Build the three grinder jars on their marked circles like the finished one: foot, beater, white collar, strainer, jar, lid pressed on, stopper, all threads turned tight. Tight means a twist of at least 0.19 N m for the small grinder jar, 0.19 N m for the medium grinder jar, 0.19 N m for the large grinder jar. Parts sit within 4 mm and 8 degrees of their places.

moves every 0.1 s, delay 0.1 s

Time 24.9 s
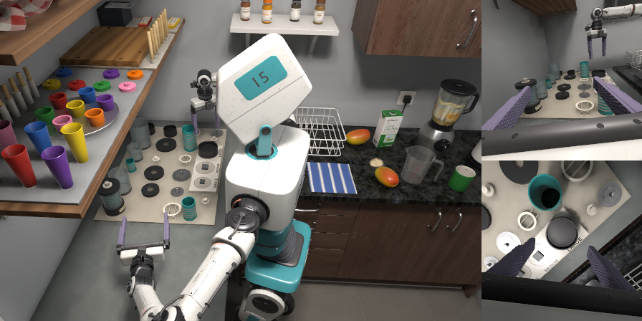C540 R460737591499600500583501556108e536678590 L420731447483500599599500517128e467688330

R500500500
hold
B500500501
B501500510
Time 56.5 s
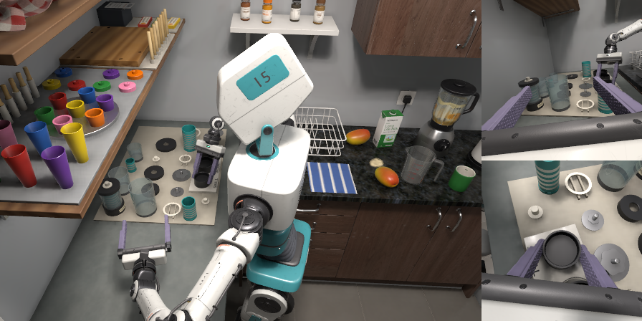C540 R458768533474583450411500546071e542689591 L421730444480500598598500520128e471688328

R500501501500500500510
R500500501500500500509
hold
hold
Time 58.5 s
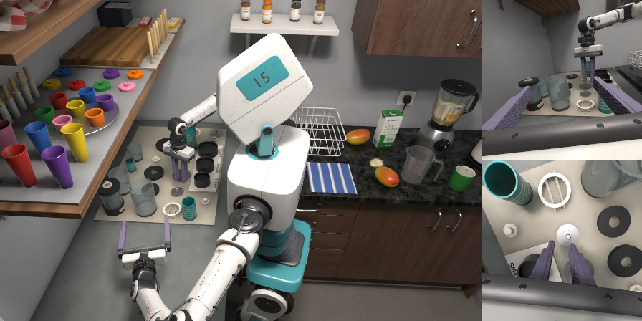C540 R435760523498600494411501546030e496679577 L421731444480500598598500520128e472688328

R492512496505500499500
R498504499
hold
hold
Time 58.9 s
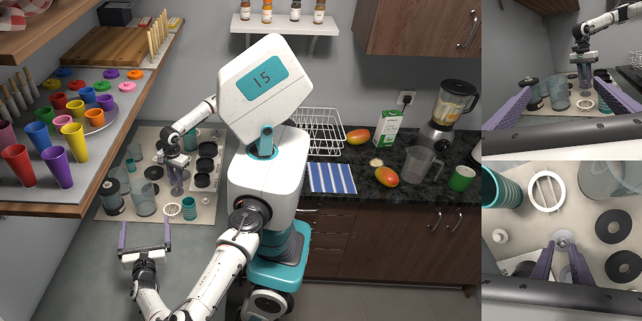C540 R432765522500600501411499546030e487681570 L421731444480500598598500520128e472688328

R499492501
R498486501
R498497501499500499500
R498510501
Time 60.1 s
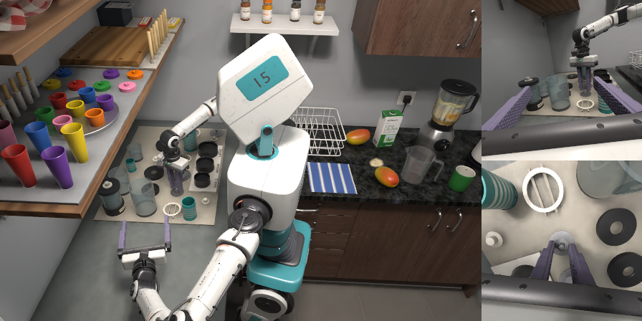C540 R431770522500600500412499548030e486683570 L421731444480500598598500520128e472688328

R500506500500500500479
R500503500500499500500
R500501500500498500500
hold
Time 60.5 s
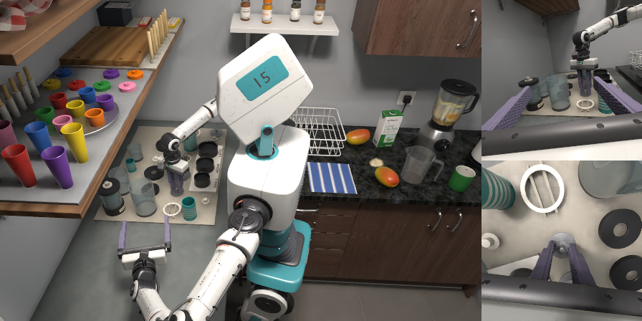C540 R431773522500600500412500547030e486685569 L421731444480500598598500520128e472688328

hold
hold
hold
R500499501500500500497
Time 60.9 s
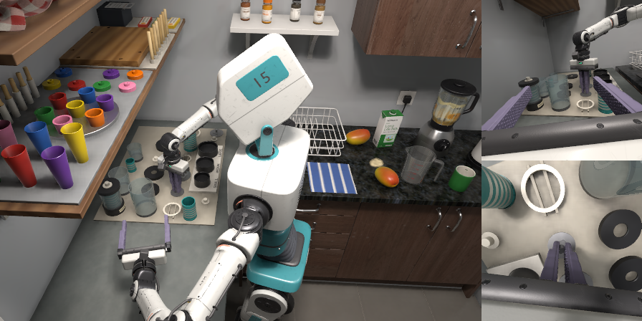C540 R431773522500600500411499546011e486685569 L421731444480500598598500520128e472688328

hold
hold
hold
R500488500
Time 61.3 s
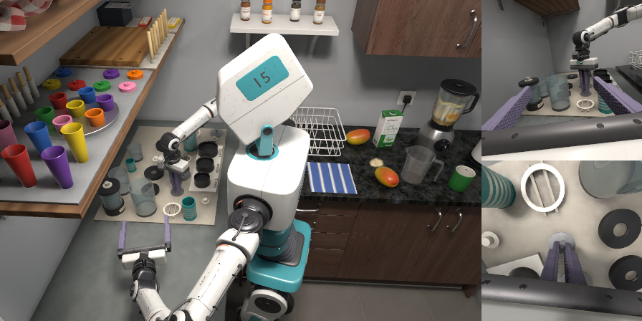C540 R431772522500600500411500546011e486685569 L421731444480500598598500520128e472688328

R502474500
R508464503
R516462507
R528472512e525484518
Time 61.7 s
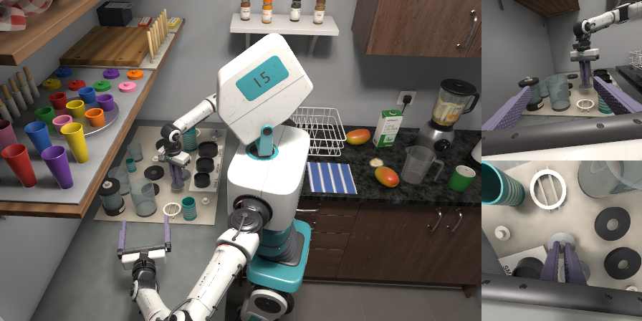C540 R434760523499600500411499546011e488680571 L421731444480500598598500520128e472688328

R537485517500500500500e533489522
R541496519
R540502518
R532504514
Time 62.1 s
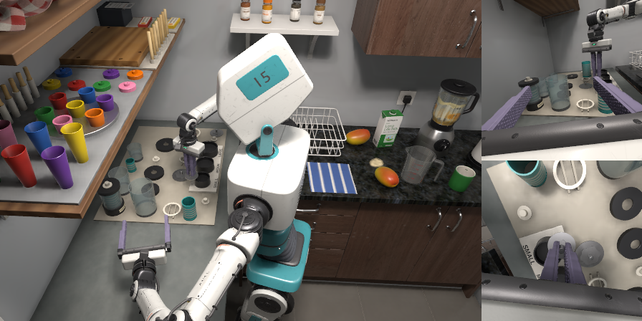C540 R450755531498600500411499546011e502676581 L421731444480500598598500520128e471688328

R524504510
R513505506
R504506502
hold
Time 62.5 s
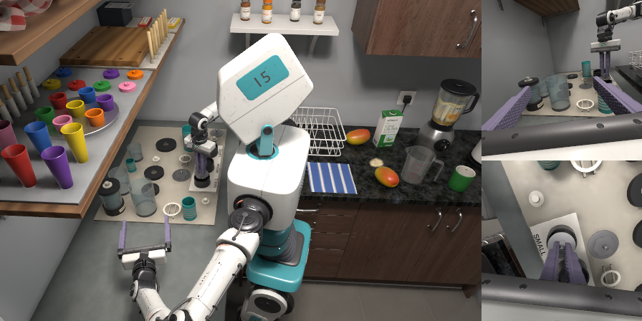C540 R458757535499600500411499546011e513677586 L421731444480500598598500520128e471688328

hold
hold
R499506500
R499512500
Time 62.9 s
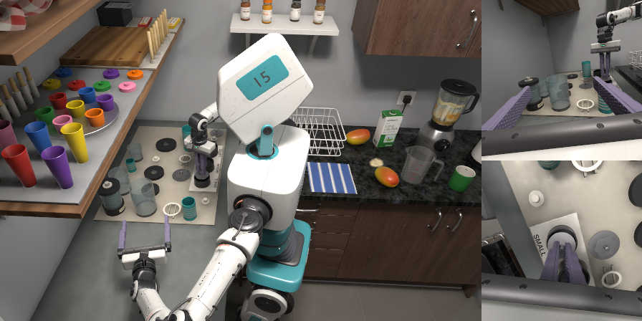C540 R458757535499600500411499546011e512678586 L421731444480500598598500520128e471688328

R500514500
R500513500
R500511500
R500507500
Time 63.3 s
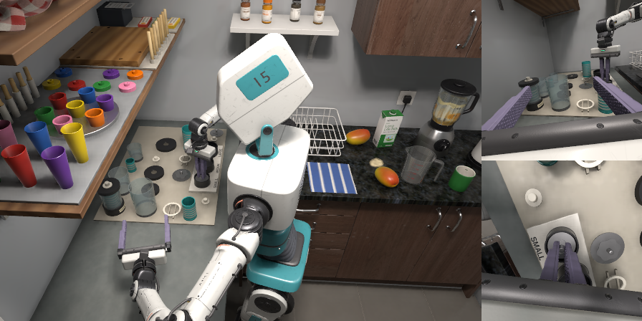C540 R458764535499600500411499546011e512680586 L421731444480500598598500520128e471688328

R500503500
R500501500
hold
hold
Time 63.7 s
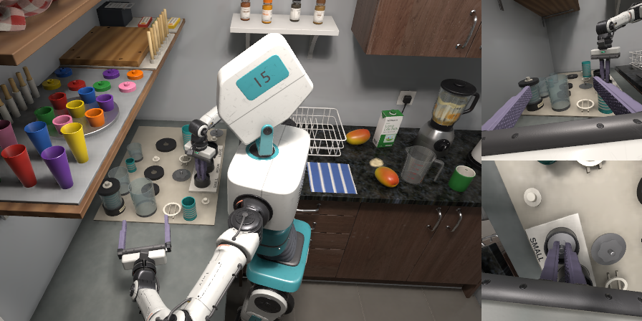C540 R458765535499600500411499546011e511681585 L421731444480500598598500520128e471688328

R500501500500500500509
R500500500
hold
hold
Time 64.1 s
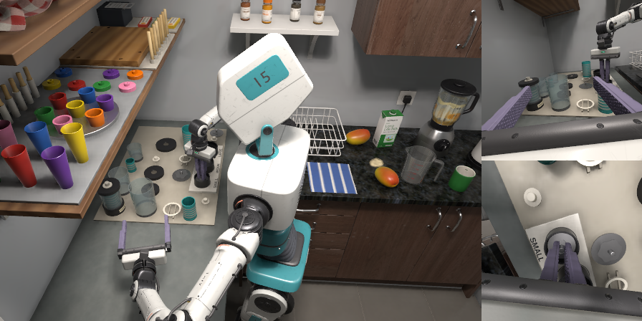C540 R458765535499600500411499546011e511681585 L421731444480500598598500520128e471688328

hold
hold
hold
hold
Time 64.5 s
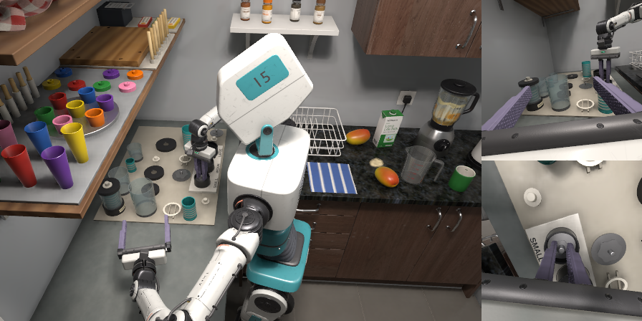C540 R458765535499600500411499546020e511681585 L421731444480500598598500520128e471688328

R500489500
R498480501
R490482506500502500500
R481489512500505500500e493492496
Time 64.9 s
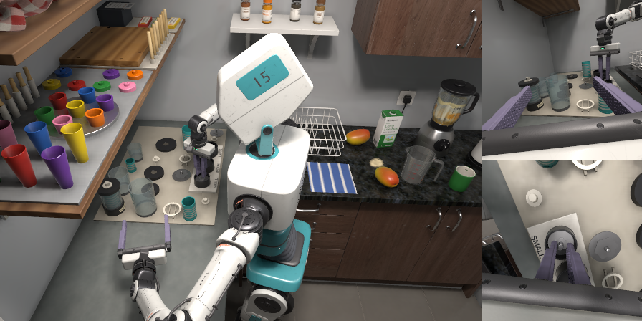C540 R457759535499600500411499546020e512679586 L421731444480500598598500520128e471688328

R471497518500507500500
R464504522500509500510
R462509523500509500500
R464512522500508500500
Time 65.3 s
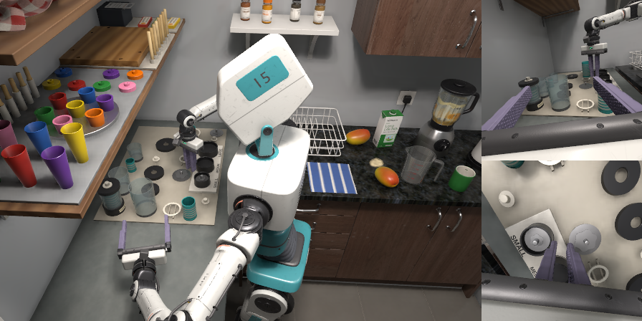C540 R444759543500600500417500557020e507678583 L421731444480500598598500520128e472688328

R473514517500506500500
R483514511501504501500
R492509506501502501500
hold
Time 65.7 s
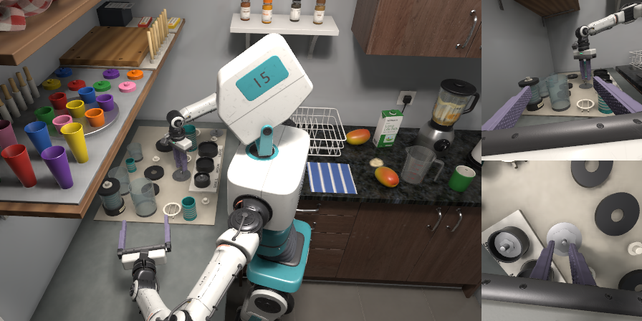C540 R433764550500600500422500563030e500681580 L421731444480500598598500520128e472688328

hold
hold
hold
hold
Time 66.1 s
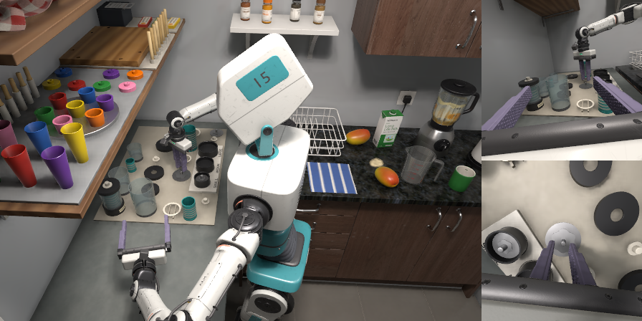C540 R433765550500600500422500563030e500681580 L421731444480500598598500520128e472688328

R499492500
R498487500
R497497500
R498510500
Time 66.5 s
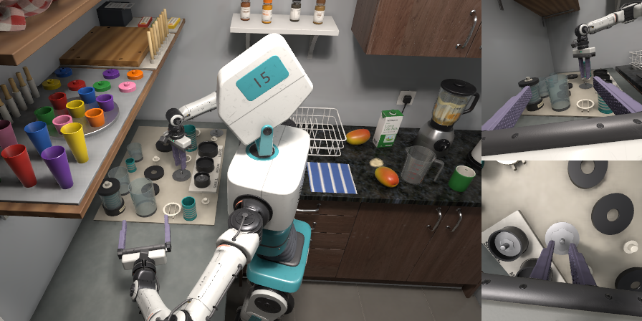C540 R432761550500600500422499563030e500680580 L421731444480500598598500520128e472688328

R499510500
R500504500
hold
hold
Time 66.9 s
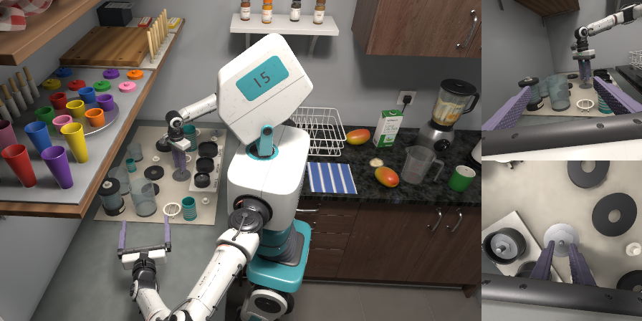C540 R432765550500600500422500563030e499682579 L421731444480500598598500520128e472688328

R500507500499502500500
R500513501499503500500
R501515501
R500514500
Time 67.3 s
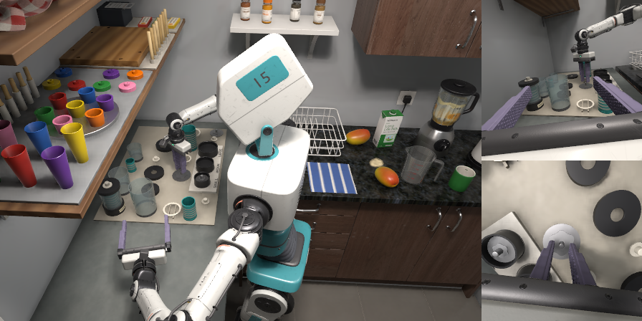C540 R432768550500600500424500565030e499683579 L421731444480500598598500520128e472688328

R500510499
R500506500500500500478
R500503500500499500500
R500501500500498500500
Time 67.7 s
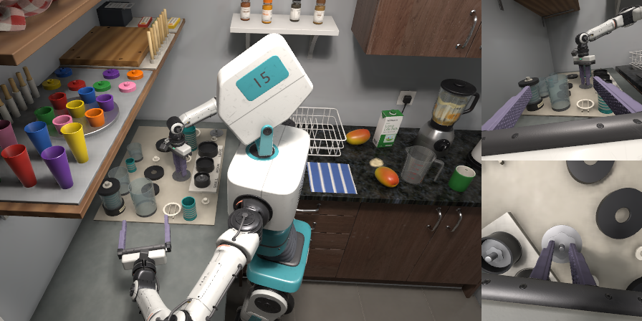C540 R432772550500600500424500565028e499685579 L421731444480500598598500520128e472688328

R500500500500498501500
hold
hold
hold
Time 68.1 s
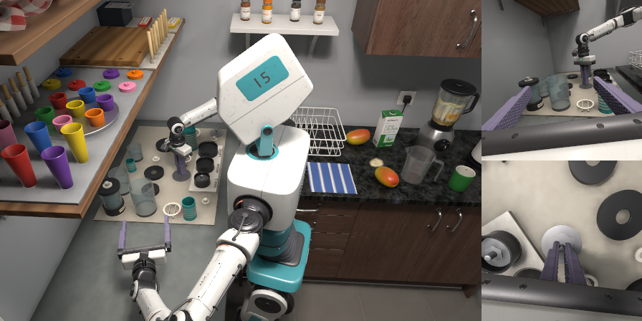C540 R432772550499600499423500563011e499685579 L421731444480500598598500520128e472688328

hold
R501485501e502491501
R503470504500501500500e506483503
R509463513500503500500 Le497499501
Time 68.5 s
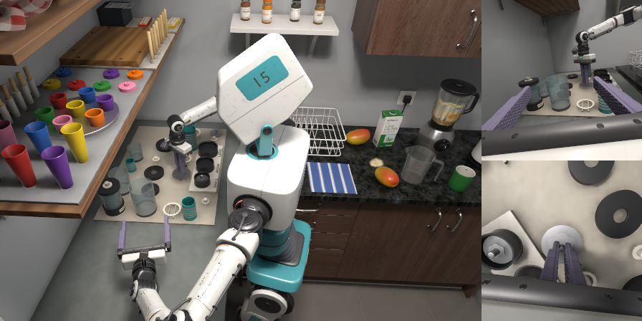C540 R432768550499600500423499564011e499684580 L421731444480500598598500520128e472688328

R517464524500504499500
R524473534500505500500
R529485541500506500500
R531495543500506499500
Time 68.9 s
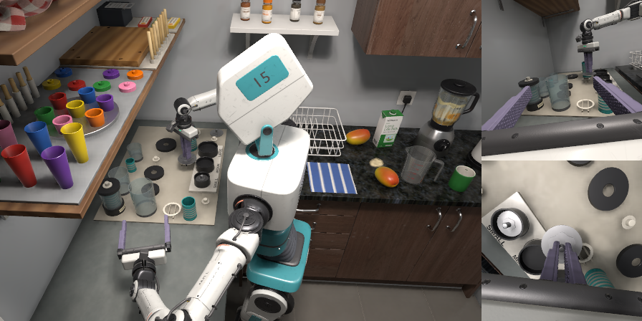C540 R441755563499600500427499569011e510678585 L421731444480500598598500520128e471688328

R531500543500506499500
R530503542500506500500
R528503540500506500500
R524503533500505500500
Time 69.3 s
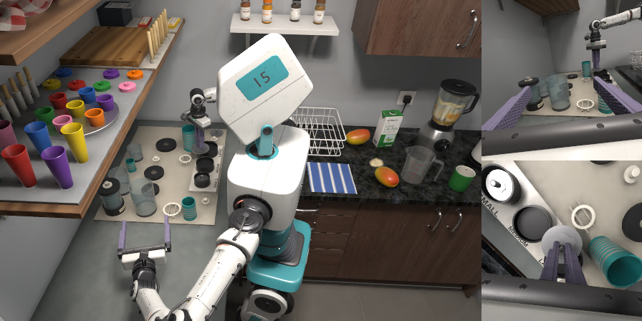C540 R454755582499600499434500575011e527680590 L421731444480500598598500520128e471688328

R517502525500503500500
R509503513
R503505504
R500504500
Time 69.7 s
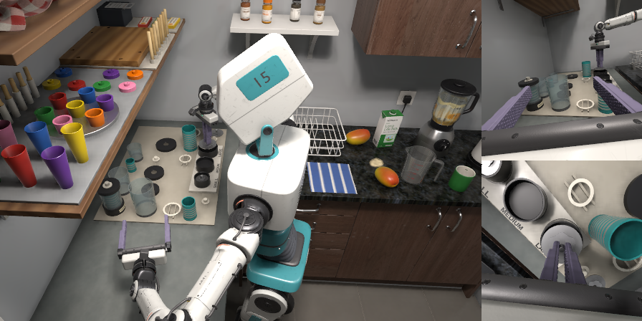C540 R460756591499600499437500578011e536681591 L421731444480500598598500520128e471688328

hold
hold
R500506499
R500512499
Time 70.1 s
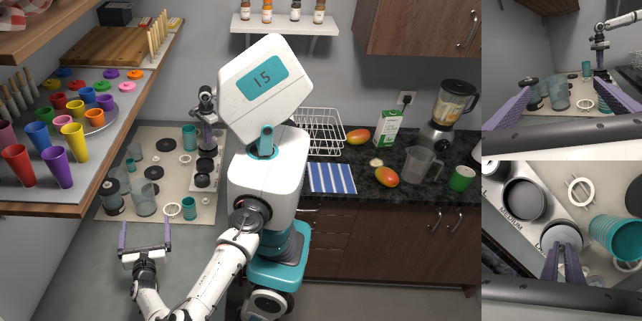C540 R460757591499600499437500578011e536682591 L421731444480500598598500520128e471688328

R500514500
R499512500
R500510499
R500507500
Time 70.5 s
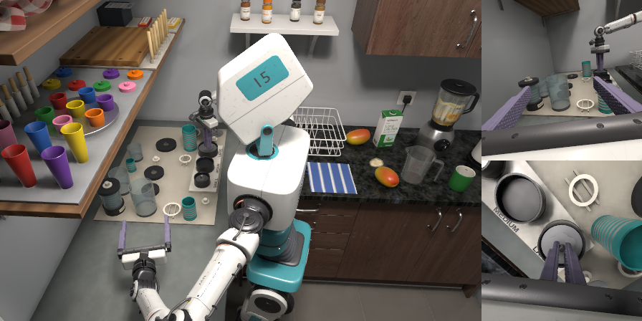C540 R460764591499600499437500578011e535683591 L421731444480500598598500520128e471688328

R500503500
hold
hold
R500501500500501500510
